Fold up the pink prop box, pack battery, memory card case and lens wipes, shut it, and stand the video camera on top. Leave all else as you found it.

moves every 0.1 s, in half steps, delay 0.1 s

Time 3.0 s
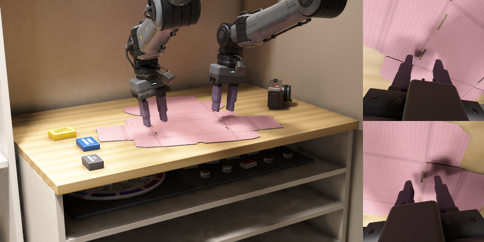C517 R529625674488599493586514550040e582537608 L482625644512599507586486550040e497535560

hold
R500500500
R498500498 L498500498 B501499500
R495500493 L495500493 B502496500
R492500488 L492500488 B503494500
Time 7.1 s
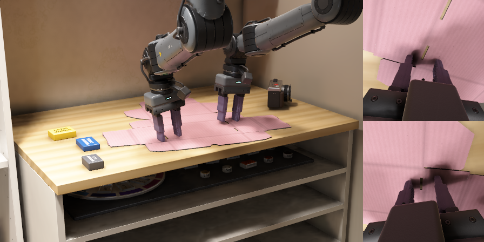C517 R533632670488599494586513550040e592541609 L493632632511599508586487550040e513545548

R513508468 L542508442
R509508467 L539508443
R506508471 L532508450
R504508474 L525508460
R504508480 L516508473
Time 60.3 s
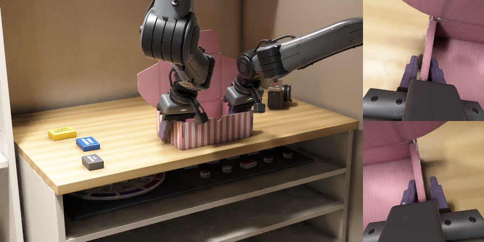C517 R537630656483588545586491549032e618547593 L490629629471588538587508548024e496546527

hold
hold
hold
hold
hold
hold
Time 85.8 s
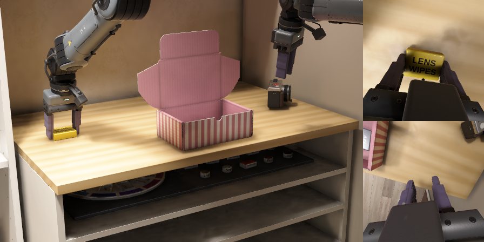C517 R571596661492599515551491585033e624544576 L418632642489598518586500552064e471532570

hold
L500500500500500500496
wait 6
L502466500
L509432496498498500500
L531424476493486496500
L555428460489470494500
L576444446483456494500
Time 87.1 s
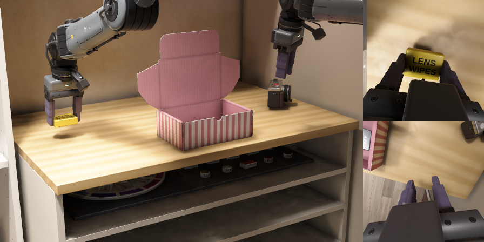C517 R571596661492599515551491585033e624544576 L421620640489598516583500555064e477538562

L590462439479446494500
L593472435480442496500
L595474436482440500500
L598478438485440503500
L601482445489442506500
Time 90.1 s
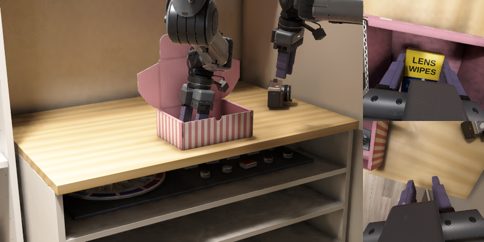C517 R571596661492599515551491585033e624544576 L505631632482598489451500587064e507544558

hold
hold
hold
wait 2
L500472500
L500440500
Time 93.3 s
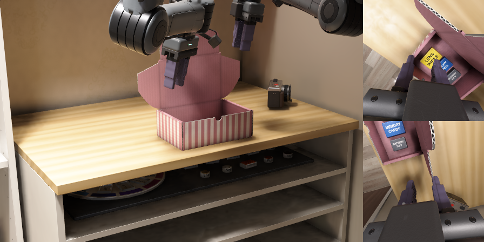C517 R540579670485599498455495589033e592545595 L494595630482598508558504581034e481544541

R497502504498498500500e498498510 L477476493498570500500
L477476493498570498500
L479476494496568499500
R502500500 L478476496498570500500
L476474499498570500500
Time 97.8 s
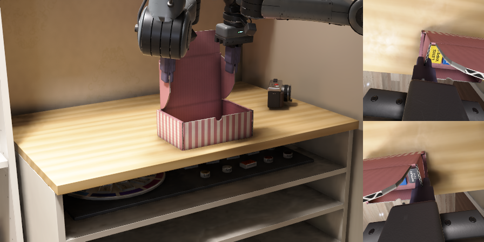C517 R533593657494599511587500549002e612546605 L491593633494599511587500549002e493546539

R509514477527510516500 L514514482526490513500
R516522471535502519500 L516522471533498517500e484496427
R516526473538500522500e578488496 L516526471536500522500e480492427
R515528477540498522500e568486495 L513528474538502522500e485490434
R515530478541496521500 L511530476538504522500
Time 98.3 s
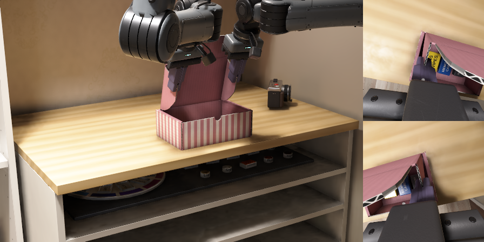C517 R535597651480590539591503542002e627544605 L495597628477590538583498556002e487545526

R514532482539494518500 L508530479534506523500
R513530486536492515500 L506530483532508523500
R510524490529494510500 L505524487525506517500
R506516493519496508500 L502516490516504511500
R502508498509498504500 L500508498509502506500
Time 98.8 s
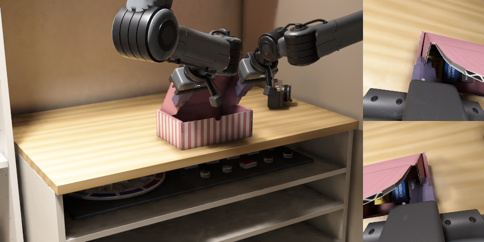C517 R539605646465569563588501547002e638542602 L497605623464569563586498551002e486543514

L500502500
hold
L500498500500500500500
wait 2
L500500502500500500520
hold
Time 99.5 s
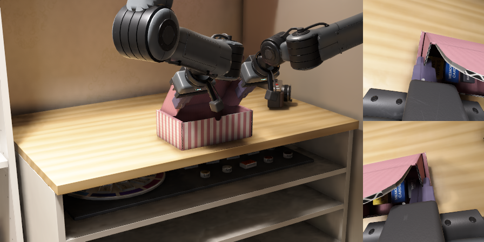C517 R539605646464567564588501548002e638542602 L497605622463567564587499550002e486542514

hold
hold
hold
hold
L500498498500500500532
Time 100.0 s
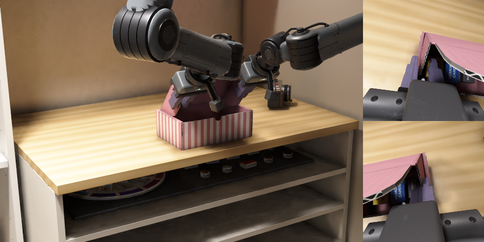C517 R539605646464567564588501548002e638542602 L497605623463567565587499550022e486543514

L504494493
L507488487
L508482483
L506480479502506502500
L500478478505528513500
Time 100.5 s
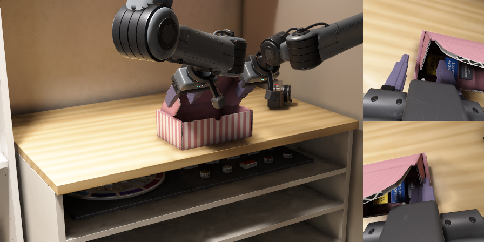C517 R539605646464567564588501548002e638542602 L499602620464567565587499549054e486542512

R498500500 L492480478509552526500e407460467
L482486480510562531500e385446475
L475492485510564531500
L471498492512564531500
L469502500512564531500
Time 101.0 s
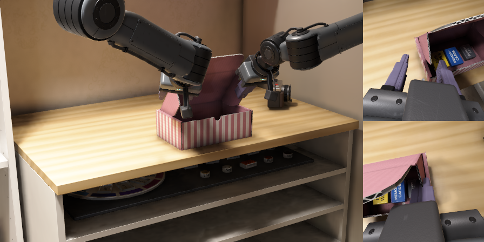C517 R539605646464567565588501548002e638542602 L495598614487554583598521502054e463531504

L473506511510564531500
L478508520510564531500
L485510525510564531500
L492510529510564531500
L498510532510564533500
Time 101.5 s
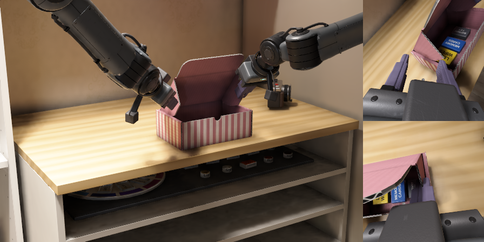C517 R539605646464567565588501548002e638542602 L489600619524547585572550452054e444518510

L498510530508560530500
L499508526504542519500
L502506521502522509500
L517504518
L527502518
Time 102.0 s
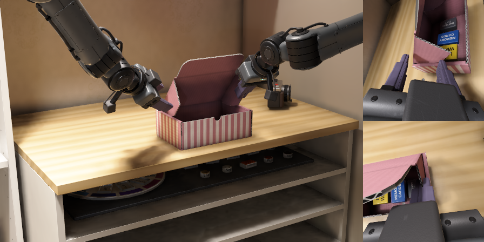C517 R539605646464567565588501548002e638542602 L489603626547549574538564433054e438515522

L537500520500500500500e508514520
L539500520500500500460
L538498524500500500460
L532498521500500500460
L518496514500500502500
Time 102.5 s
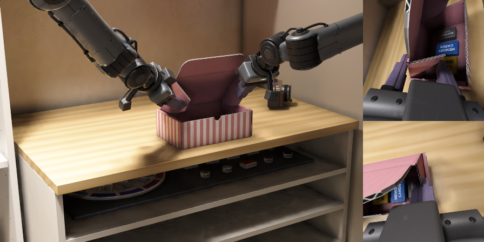C517 R539605646464567565588501548002e638542602 L499603631547549573537564433052e440519527

L507498506498502502460
L504502503498504502490
L504504501497506504491
L502500502497506505492
L499498506497506505492
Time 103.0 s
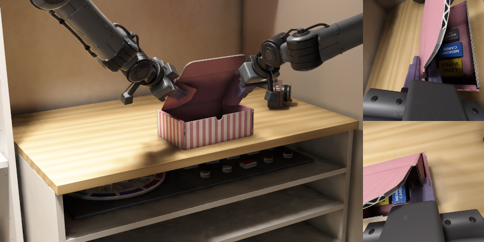C517 R539605646464567565588501548002e638542602 L499601634548551571534564431019e440519529

L494494507498502502477
L495496505
L500500500500500500500
hold
hold
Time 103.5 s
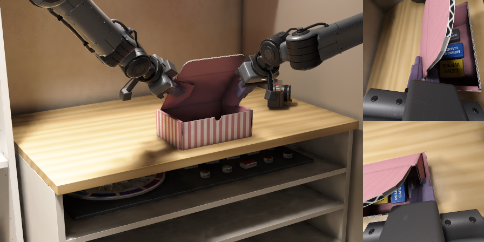C517 R539605646464568564588501548002e638542602 L499600635549552570532564430008e439518531

hold
hold
R500500500502500500520
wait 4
R500500500
R509486487
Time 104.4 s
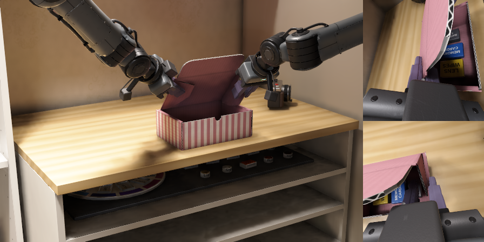C517 R539605646464567565588501548022e638542602 L499600635549552570532564430008e439518531

R522460464
R532434443500500502478
R535412436498500502500
R520400443491500504500e527488446
R490398457479498512500e513494456
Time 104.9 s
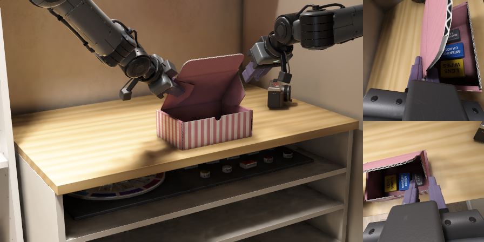C517 R545589634463568563587503549022e645540596 L499600635549552570532564430008e439518531

R451406482474496519500
R413424505471496521500
R389454502469496520500
R381488482469494520500
R397516465474494517500
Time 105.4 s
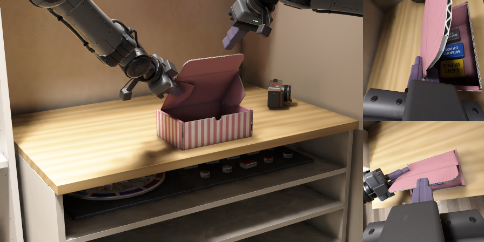C517 R525569630448574543583531547000e636543591 L499600635548552570532564430008e439518531

R425530458483496511500
R454526466491498506500
R479514483
hold
hold
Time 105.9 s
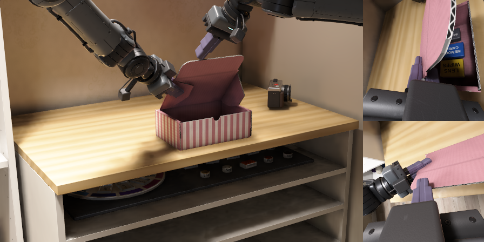C517 R511574623442575533579542544000e627545589 L498600635548553570531564430008e439518531

R499514485
R502526472498502500500 L506500499
R508540463496502499500 L507502497504500501500
R513552464494498499500e524492491 L509502498507500504500
R517560469495496497500 L509502498507498504500
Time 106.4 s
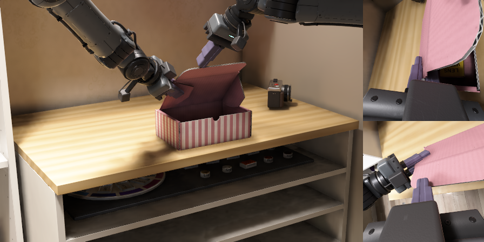C517 R512580617443575532580542543000e628545586 L498601634548552571530566431008e439518531

R513566476495496497500 L508500500508498502500
R508568483493496496500 L506500499508500502500
R506568493493496496500 L506500499508500502500
R499564504493496496500 L504502499508498502500
R494558509493496496500 L505502497508498502500
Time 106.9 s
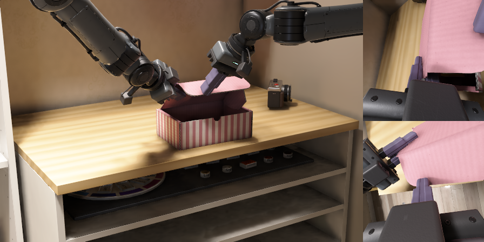C517 R514597613444579526579542543000e632543585 L499602634546548575527573437008e441520529

R489548516495496497500 L503502496507500504500
R488540520495498495500 L505502497507500504500
R487530522495498497500 L505504497508500502500
R487520522495498497500 L503504496508500502500
R493510515 L503504496506500501500
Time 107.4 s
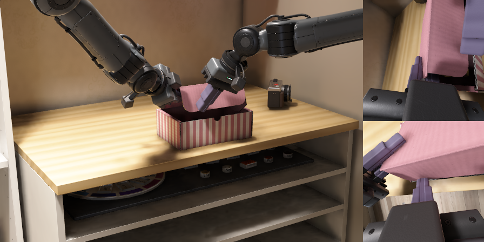C517 R511607618446582520580542543000e628545587 L500603633544544579524578443008e443522528

R496502507
hold
hold
R498500510 L504506493505502503500
R499500516 L506510491511502506500
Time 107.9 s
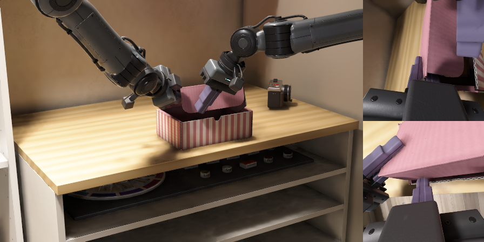C517 R511608619447582519580542543000e626545587 L500603633543543580523580445008e443522527

R498500512500502500500 L506512491513500507500
L506512491513500507500
R500500502 L504514489515502507500
R504502499 L504516489516502509500
R506508493504500503500 L504518489518500510500
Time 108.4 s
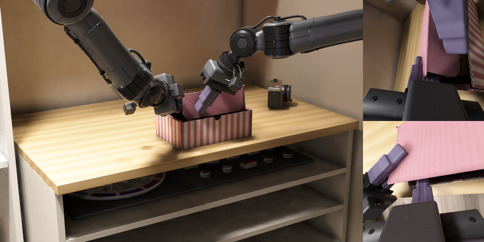C517 R511609620447583519580542542000e625545587 L501606632540534585517588456008e447526526

R504512493504502503500 L504518489518500510500
R503512495 L504516489515502507500
R501508496 L504512491511502506500
hold
R502500502
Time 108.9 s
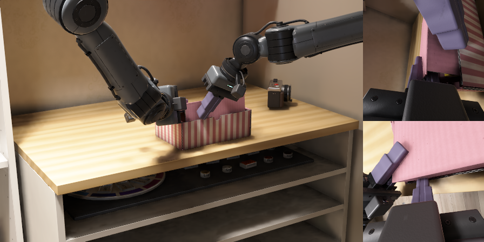C517 R512612617446582520580542542000e627545586 L501609631538525589510595470008e453531526

L501504496500500500500
hold
hold
R510486492503500496500e511498506
R521474488504498491500
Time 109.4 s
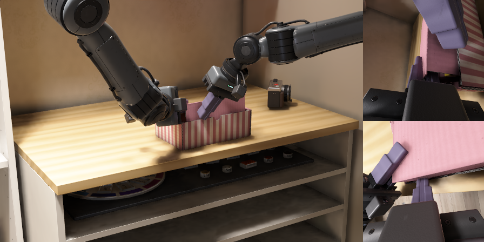C517 R512612617447582520580542542000e627545586 L501609630538524589510595470008e454531526

R524466503503496486500
R517460526503496484500
R509460545503496484500
R503466554502494482500
R500480559502494482500
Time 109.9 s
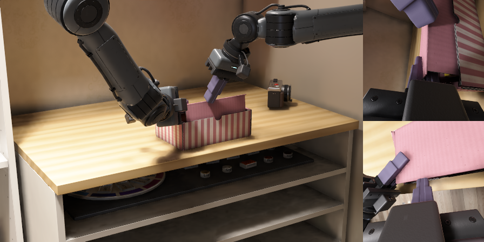C517 R517602623457588521584529546000e628545591 L502609630538524589510595470008e454531526

R498494559503496484500
R503510544503496486500
R509520526500498490500 L500502498500502500516
R508516512499500494500
hold
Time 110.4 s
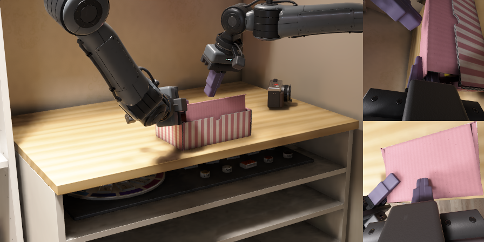C517 R518603635468592521585518550000e622546596 L502609630538524589510595470008e454531526

hold
hold
L498500500500500500500
L498500500
L492496488
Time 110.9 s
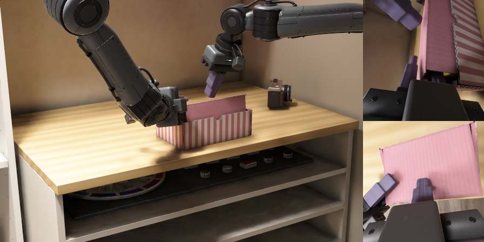C517 R518603635469593521585517550000e621546597 L502609630538524589510595470024e454531526

L485492473
L481488453
R500504498 L478484447
R503512496 L481484455
R504522493 L484484470498498498500
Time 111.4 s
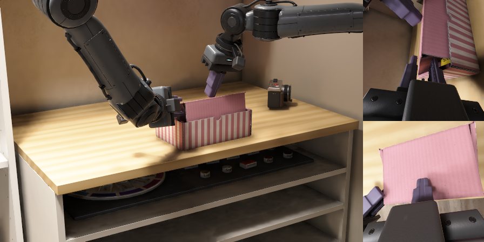C517 R518603635469593521585518550000e621546597 L497606620538525589510595469024e450527519

R504528493 L483484474490490490500e480476476
R504530493 L475482471481478482500e480472469
R503530495 L469480471471468474500e481468462
R503528496 L468482475464464468500
R500524498 L464482478462460466500
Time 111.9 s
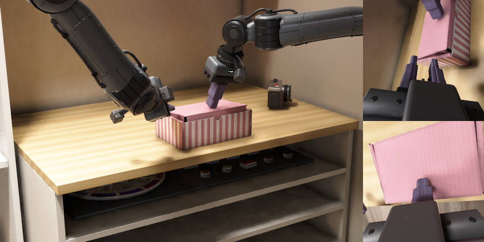C517 R519611633469593521585518550000e622546596 L490601612526536590532585457024e444519511

R500518498 L464484478462460466500
R500512500 L463484480462460466500
R500510500 L463484482462460466500
L463484482462460466500
L460484484462460466500
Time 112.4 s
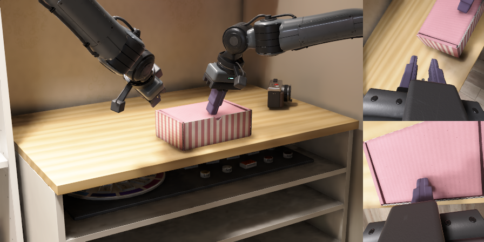C517 R519614633468593521585518550000e621546595 L480597606509562578573549453024e439509504

L460484484462460466500
L463484482462460466500
L466486485467466471500
L474490489476474477500
L487496491486486487500
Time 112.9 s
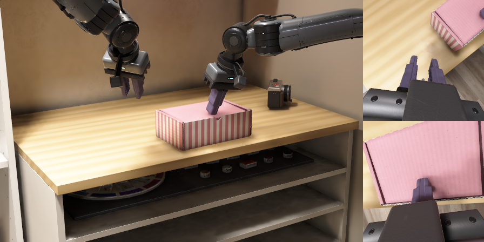C517 R519614633469593521585518550000e621546595 L470593602507582557596511473024e431497505

hold
hold
hold
hold
R513478515500502500500
R528454534498506498540
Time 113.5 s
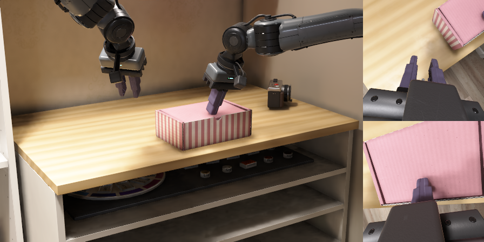C517 R519614633469593521585518550000e621546595 L469592601508584554597506476024e430496505

R544460566493516494540
R555480589487526491540
R562492596486530491540
R566496599486530489540
R568500599486530489540
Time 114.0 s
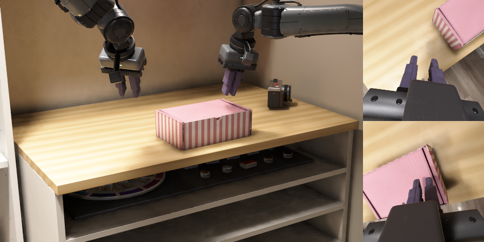C517 R534607654479596517594515530017e618546590 L469592601508584554597506476024e430496505

R567500601488532489540
R570500598488532489535
R570500596486530489500
R571500594486530489500
R573498594488530489500
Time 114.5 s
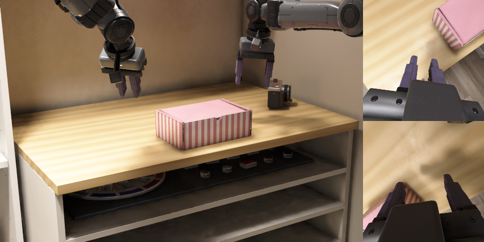C517 R553607681492599508600508499074e605547598 L469592601508584554597506476024e430496505

R575500595488528489500
R572504590489522492500
R557512573495512495500
R541522549
R522518525
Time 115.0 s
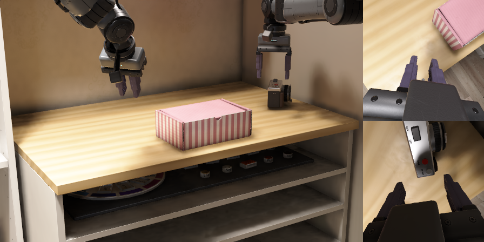C517 R571609704500600499598500480074e601543619 L469592601508584554597506476024e430496505

hold
hold
hold
hold
hold
R500520502500504500500
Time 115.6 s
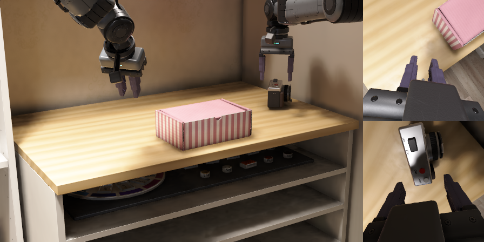C517 R572610706500600500598500480074e601542622 L469592601508584554597506476024e430496505

R502540502500506500500
R502554502
R502562500
R500562500
R500556500
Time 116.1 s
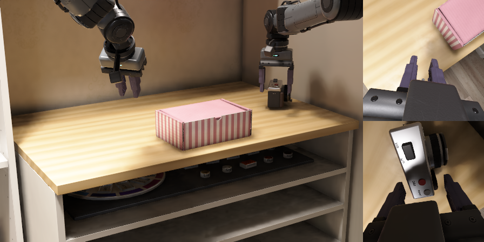C517 R573622707500600500597500477074e600541625 L469592601508584554597506476024e430496505

R500544500
R500530500
R500516498
hold
hold
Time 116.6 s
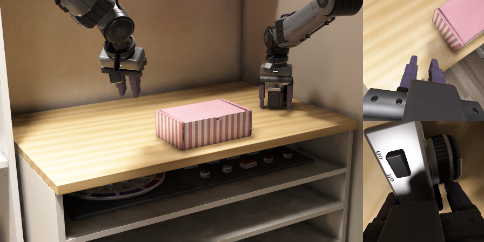C517 R573632707500600500597500477074e598539629 L469592601508584554597506476024e430496505

R498498502500500500469
hold
hold
hold
hold
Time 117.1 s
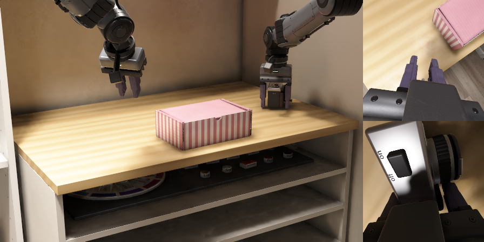C517 R572632707500600500597500477057e598539629 L469592601508584554597506476024e430496505

R500500500
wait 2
R500472500
R498444498
R492426488502496500500
R483420474502488500500
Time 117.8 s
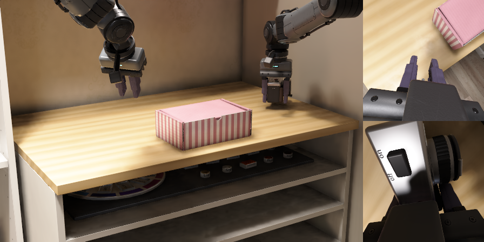C517 R572626706500600500597500477053e599541626 L469592601508584554597506476024e430496505

R469436453500480500500
R458456436500476500500
R452472427500474500500
R452478425500474500500
R452480425502474500500
